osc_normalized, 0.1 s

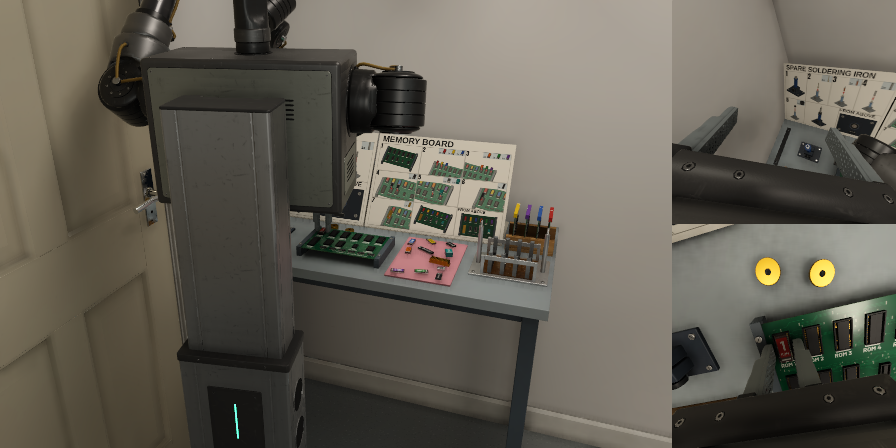R 584 -3 44, 0 0 -100, -17 -98 0, 24. L 553 140 498, 74 31 -60, 5 -91 -41, 110. Base. Camera -1029 -364 749, 90 18 -39, 19 -98 -1

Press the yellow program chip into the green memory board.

[0.003, -0.042, 0.037, -0.007, -0.019, -0.028, 0.57, 0.000, 0.000, 0.000, 0.000, 0.000, 0.000, -1.00, 0.000, 0.000, 0.000]
